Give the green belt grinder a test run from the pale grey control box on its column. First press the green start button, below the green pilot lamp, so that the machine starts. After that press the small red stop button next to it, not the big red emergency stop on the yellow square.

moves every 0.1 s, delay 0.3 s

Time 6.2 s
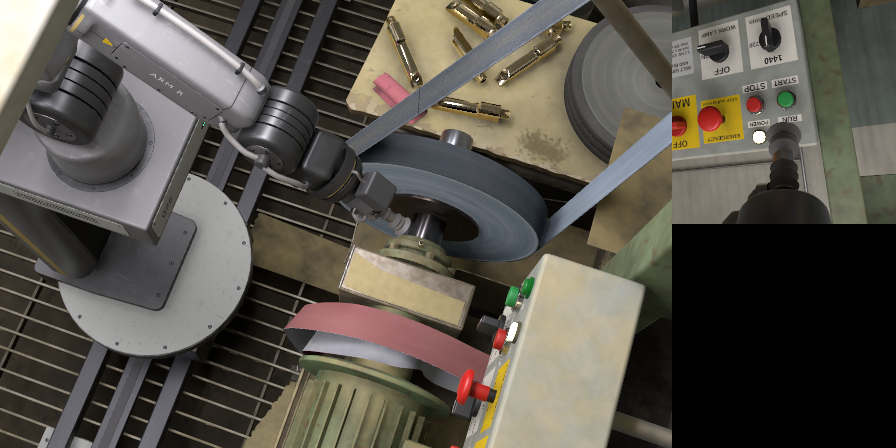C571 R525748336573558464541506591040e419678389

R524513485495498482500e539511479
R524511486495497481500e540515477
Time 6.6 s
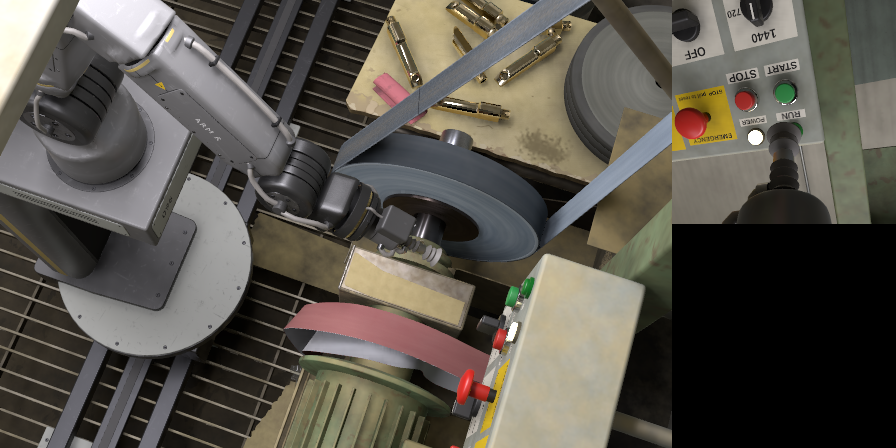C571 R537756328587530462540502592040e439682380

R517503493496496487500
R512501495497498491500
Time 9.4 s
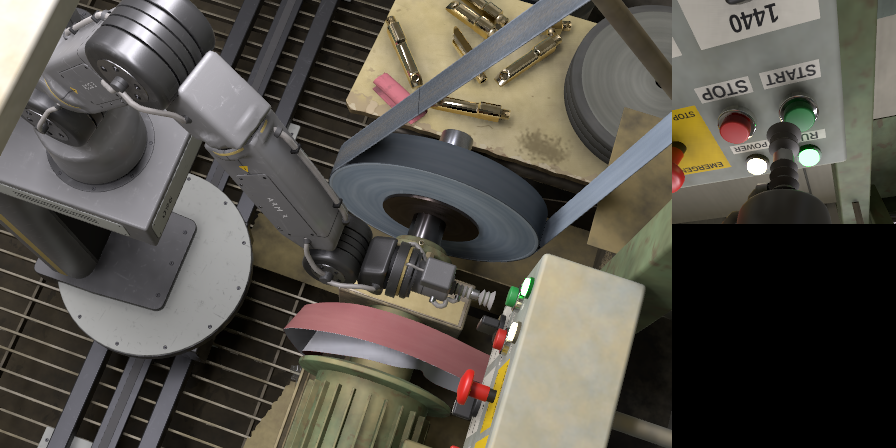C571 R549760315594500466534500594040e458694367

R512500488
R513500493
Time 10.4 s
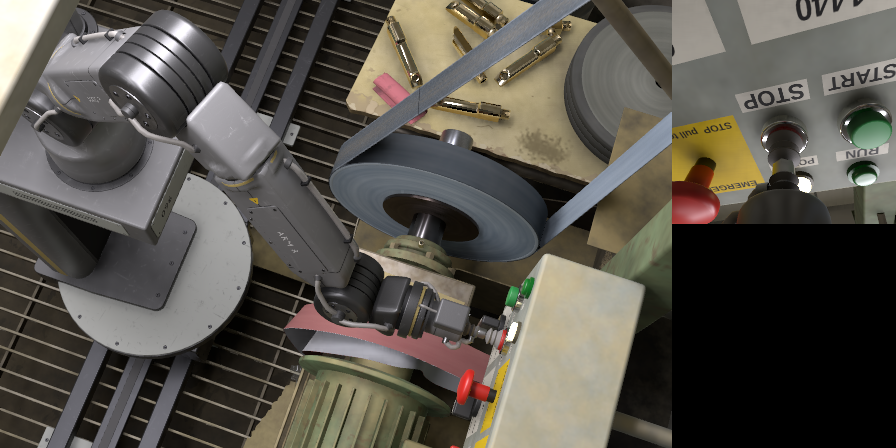C571 R555760305594500466534500594040e462698362

R468499511
R457500515
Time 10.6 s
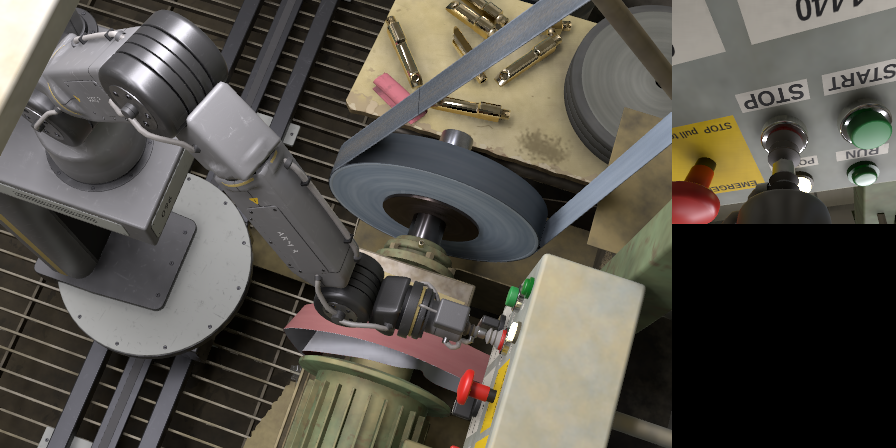C571 R553760305594500466534500594040e461697362

R451500517
R450500518
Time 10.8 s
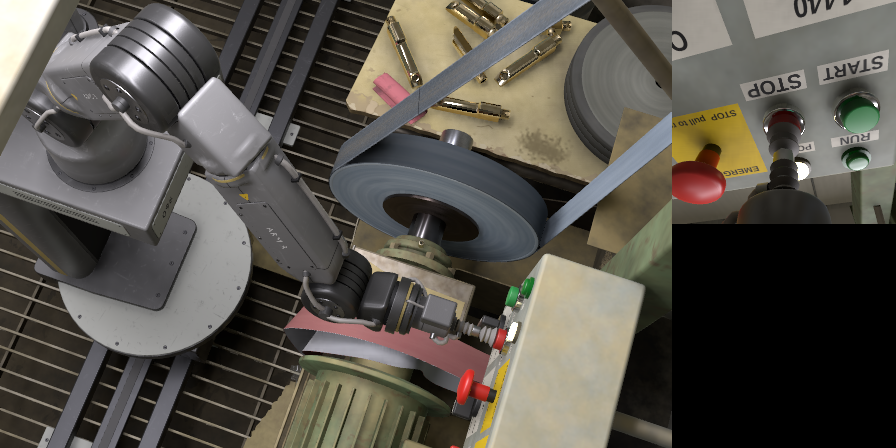C571 R549760307594500466534500594040e460696363

R455500515
R464500512500500500500
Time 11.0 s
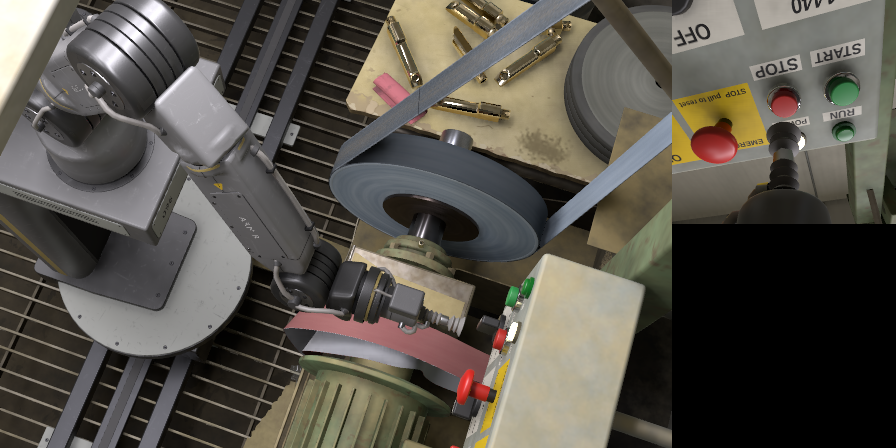C571 R536760312594500466534500594040e452690366

R480500507
R493500503
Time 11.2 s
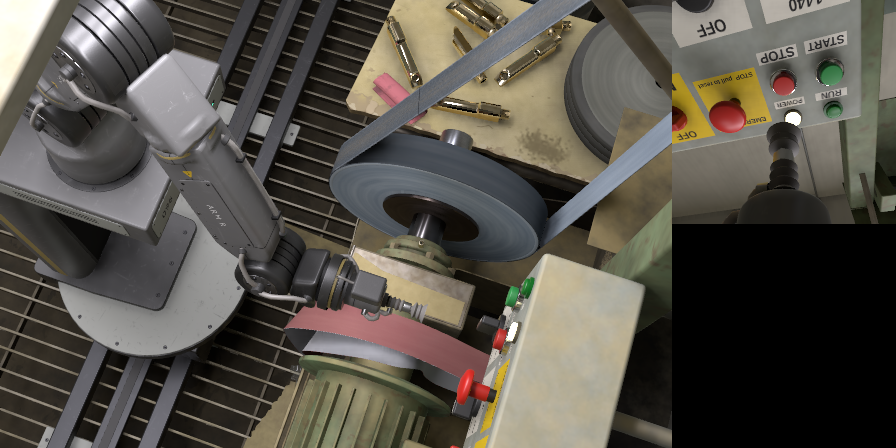C571 R528760315594500466534500594040e449689367

hold
hold
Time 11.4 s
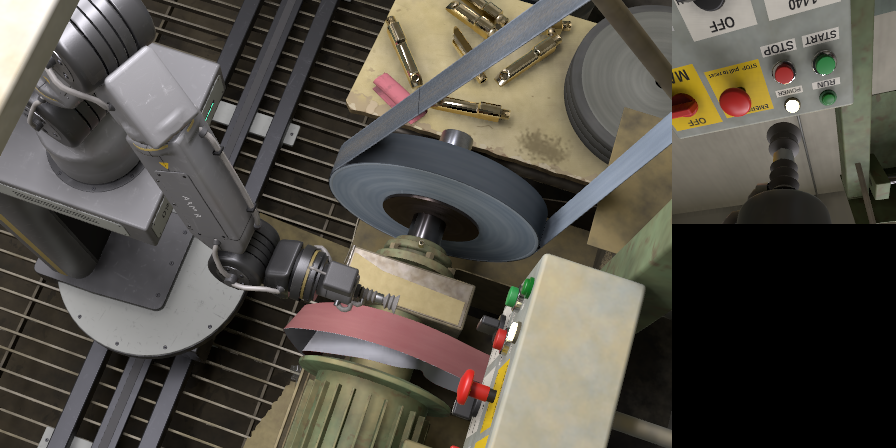C571 R521760317594500466534500594040e444686369

hold
hold
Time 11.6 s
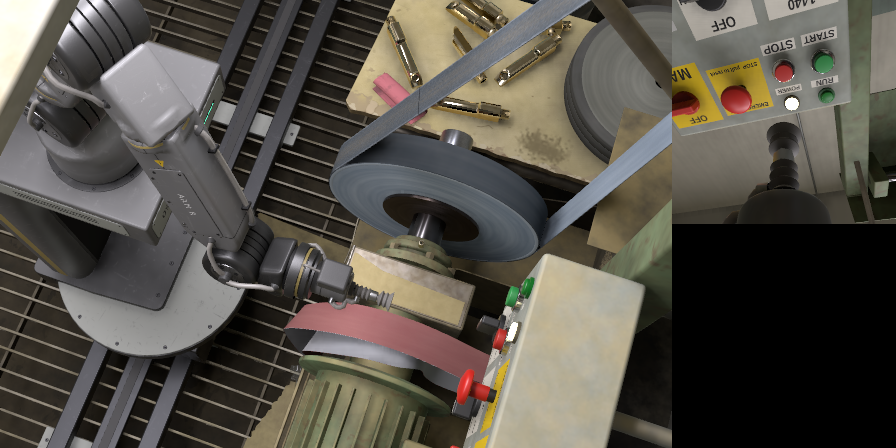C571 R521760318594500466534500594040e444686369

hold
hold
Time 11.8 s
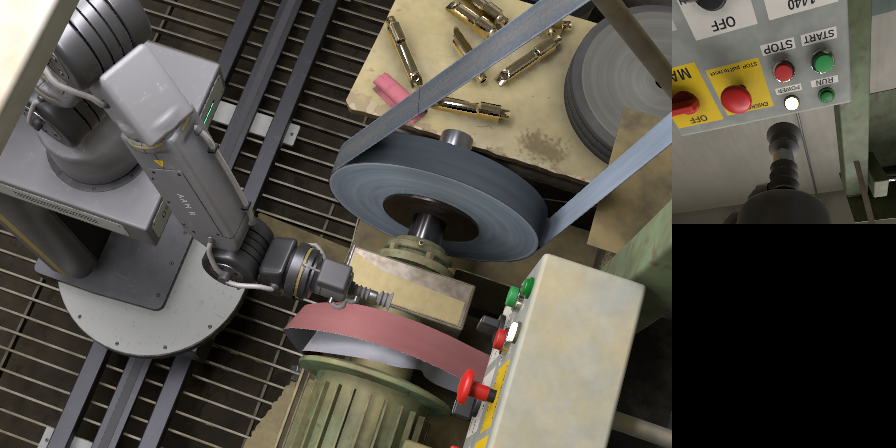C571 R521760318594500466534500594040e444686369

hold
hold
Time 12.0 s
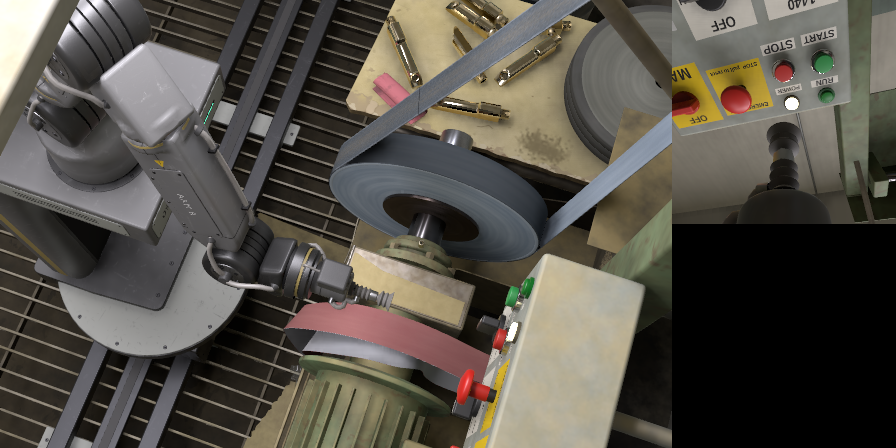C571 R521760318594500466534500594040e444686369

hold
hold
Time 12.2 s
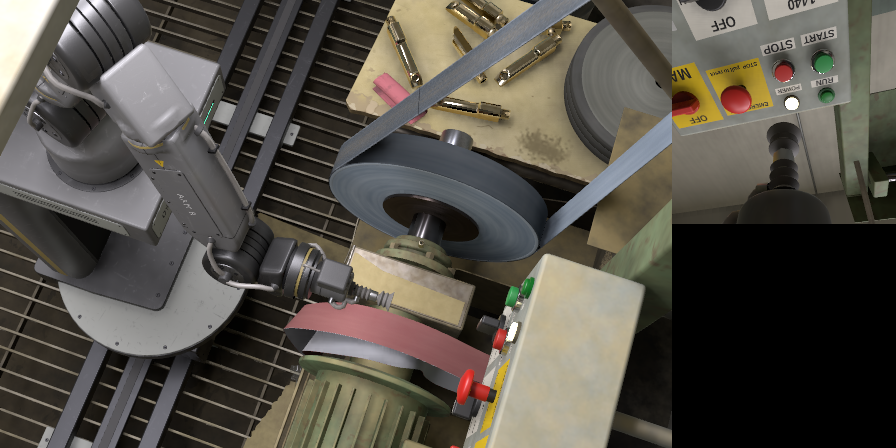C571 R521760318594500466534500594040e444686369

hold
hold
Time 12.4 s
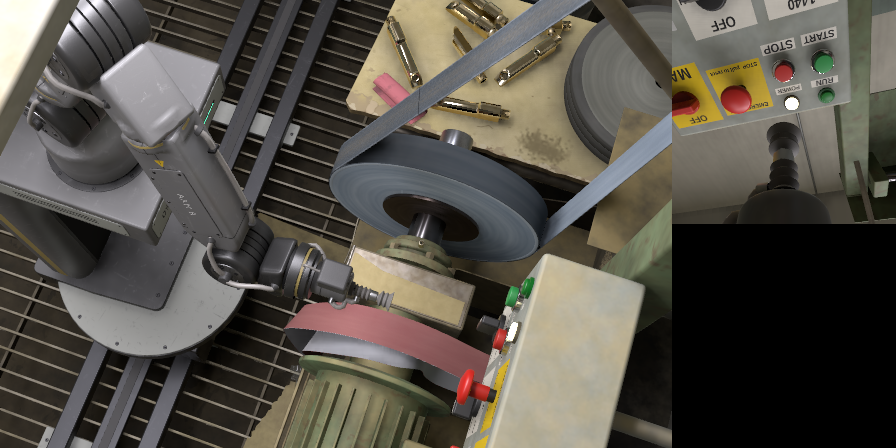C571 R521760318594500466534500594040e444686369

hold
hold
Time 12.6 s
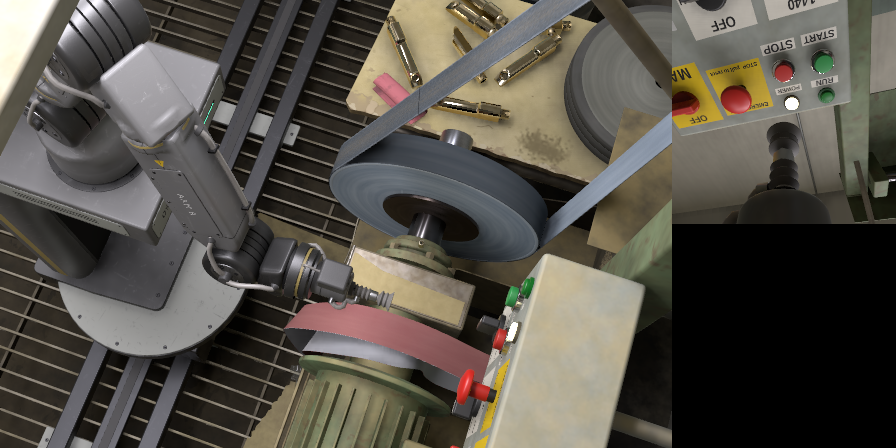C571 R521760318594500466534500594040e444686369

hold
hold
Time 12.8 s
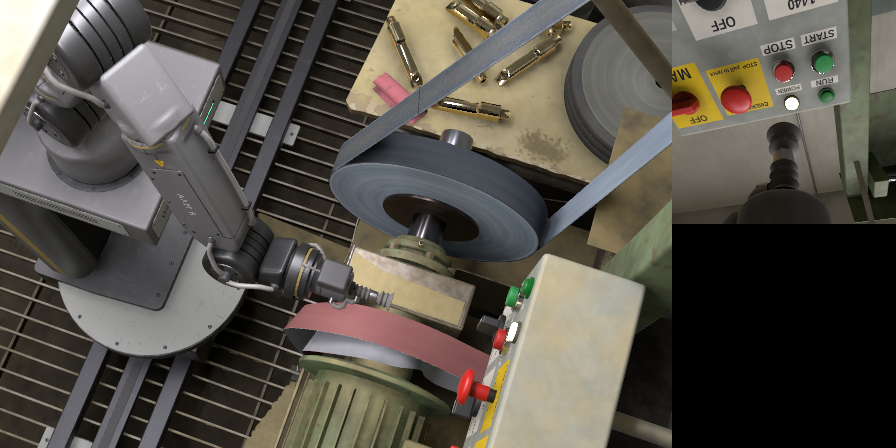C571 R521760318594500466534500594040e444686369

hold
hold
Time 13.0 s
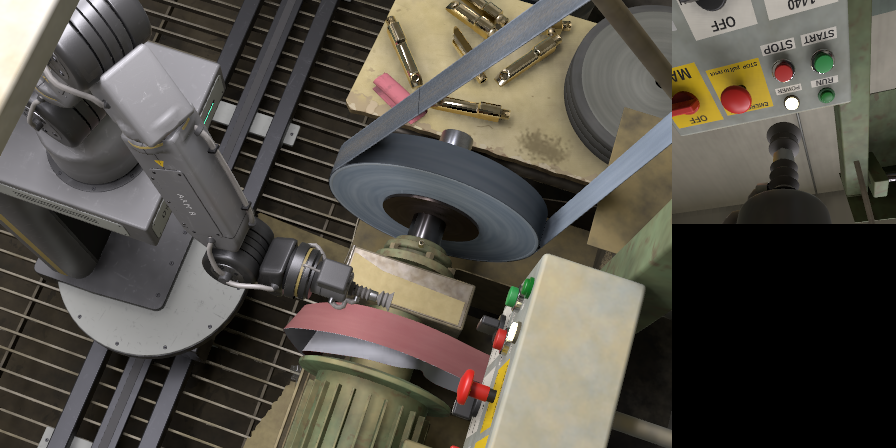C571 R521760318594500466534500594040e444686369

done
